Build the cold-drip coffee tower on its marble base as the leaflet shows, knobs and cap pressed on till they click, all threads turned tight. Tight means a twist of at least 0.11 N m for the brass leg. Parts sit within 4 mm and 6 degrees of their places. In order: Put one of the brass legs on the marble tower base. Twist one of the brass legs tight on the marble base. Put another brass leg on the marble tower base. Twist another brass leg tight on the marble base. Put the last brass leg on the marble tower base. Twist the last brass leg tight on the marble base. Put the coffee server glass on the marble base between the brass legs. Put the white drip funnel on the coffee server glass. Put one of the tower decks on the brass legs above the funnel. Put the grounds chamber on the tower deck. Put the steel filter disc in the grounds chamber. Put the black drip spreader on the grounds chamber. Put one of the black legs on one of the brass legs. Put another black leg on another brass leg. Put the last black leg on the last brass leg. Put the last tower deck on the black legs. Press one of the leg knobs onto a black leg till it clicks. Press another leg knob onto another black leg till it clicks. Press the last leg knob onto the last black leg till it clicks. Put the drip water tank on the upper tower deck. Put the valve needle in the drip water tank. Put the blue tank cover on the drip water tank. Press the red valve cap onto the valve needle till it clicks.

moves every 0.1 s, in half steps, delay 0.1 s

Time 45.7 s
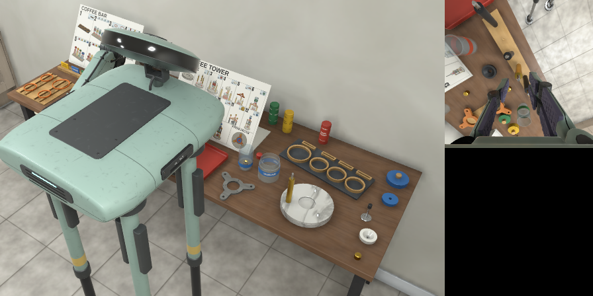C541 R407768617500600500411500455038e383737535

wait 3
R499510502
R499524504
R501544504
R501558503e499542504
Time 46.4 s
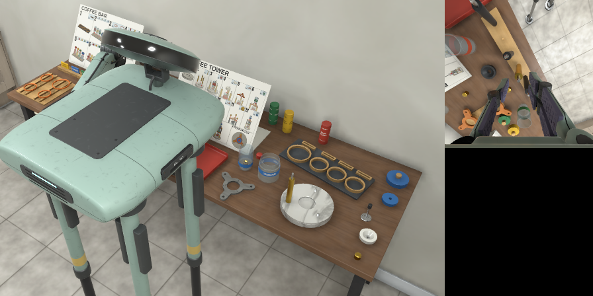C541 R407771617501600500411501455038e383740535

R500560500e497548501
R500552500
R500538500e501538498
R500524500500500500474e501526503
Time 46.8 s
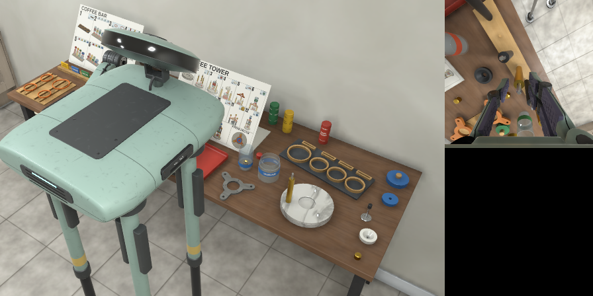C541 R407782617501600500411500455038e383747534

R500512500e501514503
R500506500e500504500
Re500498500
hold
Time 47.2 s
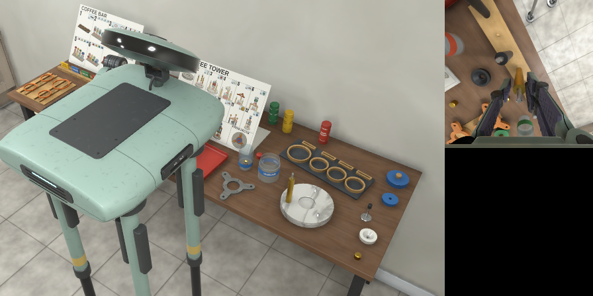C541 R407786617501600500411500455022e383751535

hold
hold
hold
R500484500
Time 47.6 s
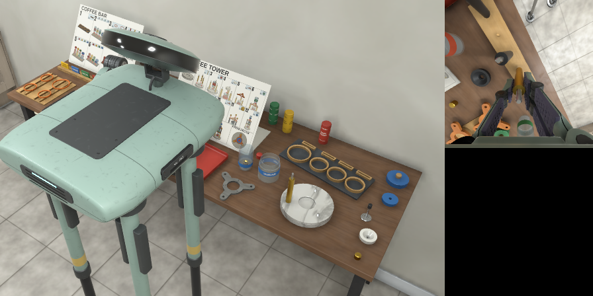C541 R407786617501600500411500455018e383751535

R500468500e499468502
R500462500e497462501
R500466500e501470503
R500478500e501490504
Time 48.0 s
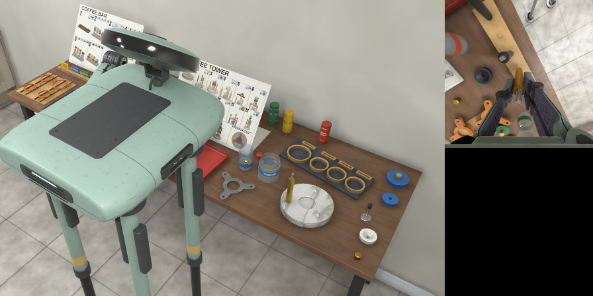C541 R407780617500600500411500455018e383745535

Re500496500
hold
hold
R500484500e501476498
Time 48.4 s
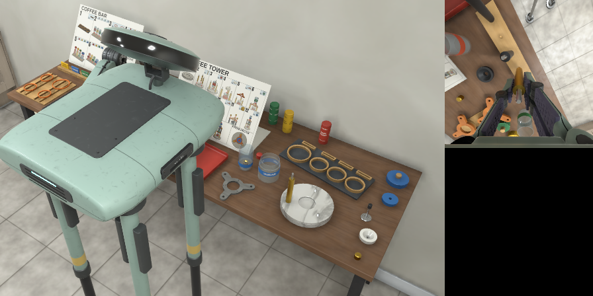C541 R407778617501600500411501455018e383744535

R500464500499500502500e501456496
R508434496e505434497
R519408494e509420497
R539390486e516408497
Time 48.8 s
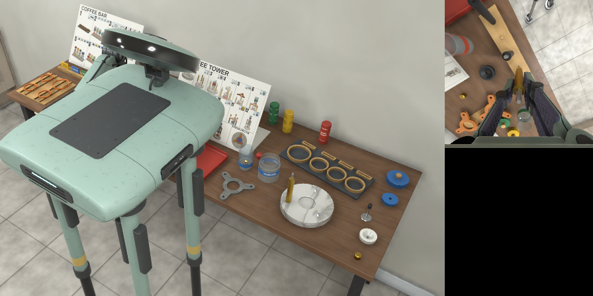C541 R409768617500600500411500455018e384731534

R561390476e519416500
R585406465500504500500e523420495
R605426457e523432495
R620448450498506499500e517460512
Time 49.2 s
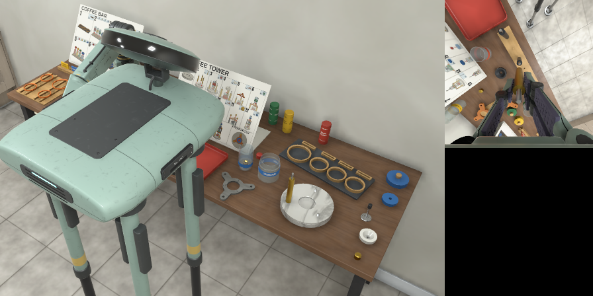C541 R424746611499600500410499456018e389713534

R625470449499506497500e511488531
R629484448499506497500e511496544
R630490445499508497500e516494554
R630492445499508497500e525486563
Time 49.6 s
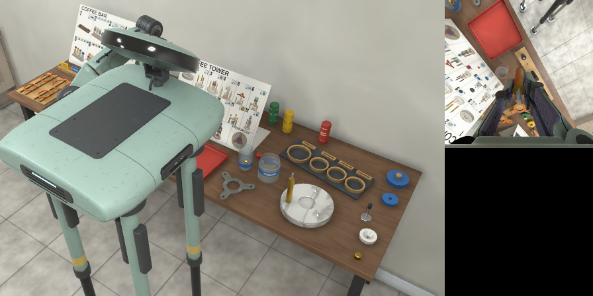C541 R447740601499600501409499459018e391711539

R630494447499506497500e533486577
R632494445499508497500e543492597
R631494443499508497500e557496612
R630492438499508497500e575496622
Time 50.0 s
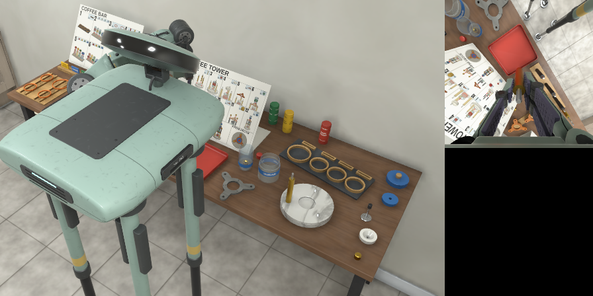C541 R478738588499600501406499466018e401707561

R629494436499508497500e593492620
R625494434499508497500e608484606
R623494429499508497500e620474589
R622492425499508497500e634472579
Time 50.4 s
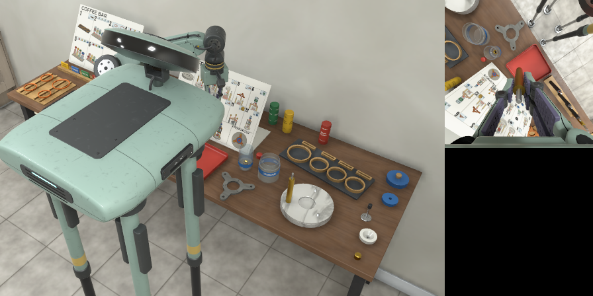C541 R505736574499600500404499471018e424702583

R620492424499508497500e647480572
R617492423499508497500e661496567
R617494417499508497500e674502552
R618494413499508497500e678500530
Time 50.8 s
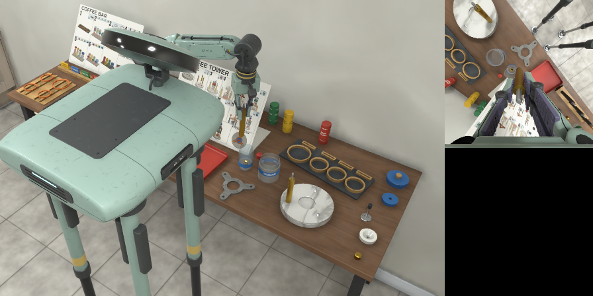C541 R530734558499600500403499477018e458699596

R617492410499508497500e673496505
R614492412499508497500e669502487
R612494411501508498500e656498470
R614502412499506497500e646498454
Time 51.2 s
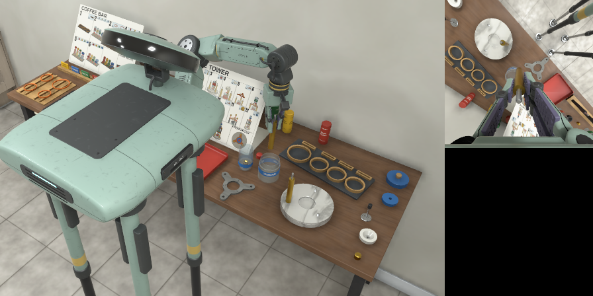C541 R552733541499600500402499482018e485698596

R611510413499506497500e637512449
R608530416499506497500e624520445
R599554424
R586582434501502498500
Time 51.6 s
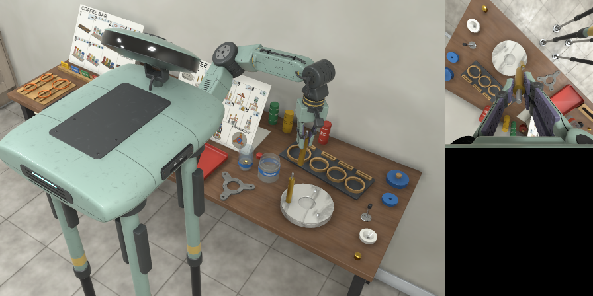C541 R575735522499600500401499487018e515699585

R566600448
R548616465499502497500
R530618479e531550502
R514606490e518542508
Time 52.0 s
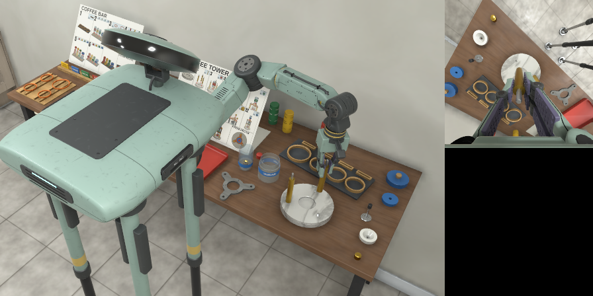C541 R590759510499600500401499488018e532710577

R505584497e509534510
R502558501
R500536500
R500518500
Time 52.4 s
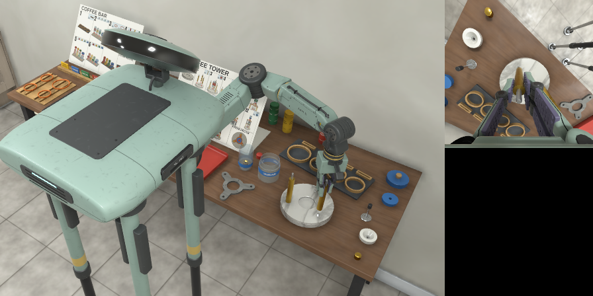C541 R591774509499600500401499488018e534714579

R500510500
hold
hold
hold
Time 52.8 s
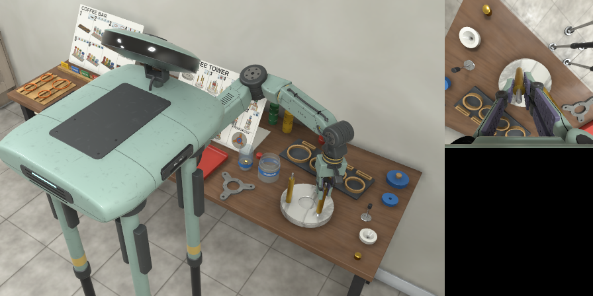C541 R592776509499600500401499488018e534716579

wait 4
R500502500
R500504500
R500506500
R500506500
R500506500
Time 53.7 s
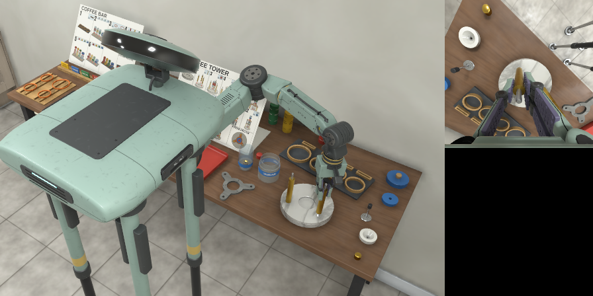C541 R592777509500600500401499488018e534717579

R500506500
R500506500
R500506500
R500506500
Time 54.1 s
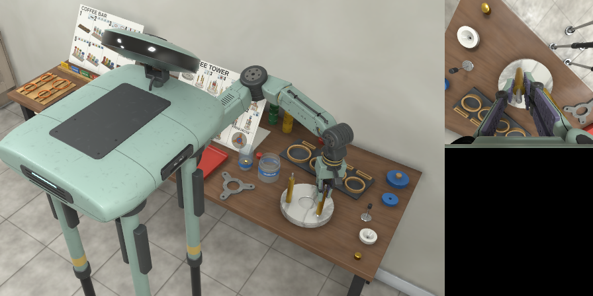C541 R592779509500600500401500488018e534717579

R500506500
R500506500
R500506500
R500504500
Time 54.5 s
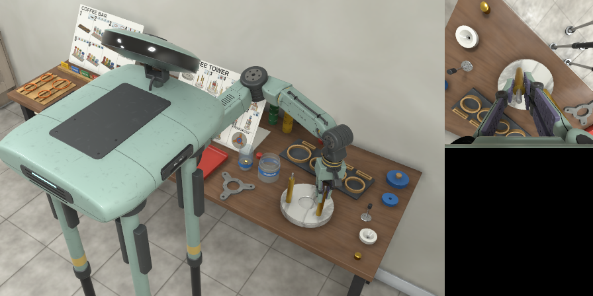C541 R592780509499600500401499488018e535718579

hold
hold
R500500500501546498500
R500502500501594498500e504522506
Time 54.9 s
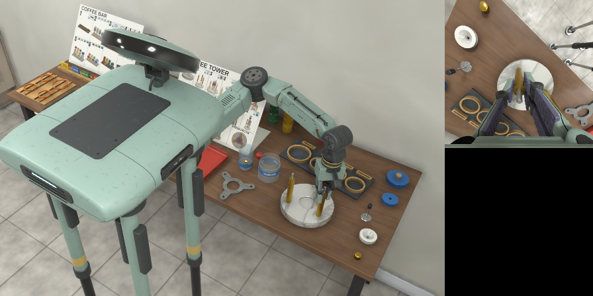C541 R591780509500600500400499493018e535718579

R500502500500610500500
R500502500500612500500e505522504
R499502502500614500500
R497502501500612500500
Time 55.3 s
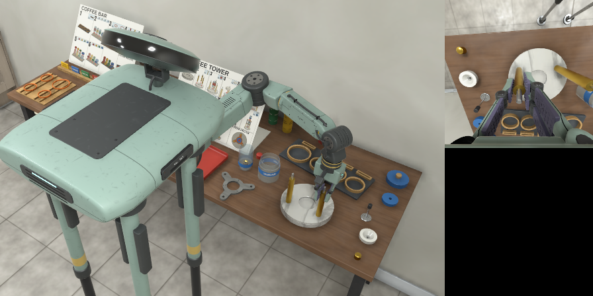C541 R591781509500600500434500575018e536724580

R499502502500616500500e505528504
R499502502500616500500
R499502502500612500500e504520501
R499502502500612500500
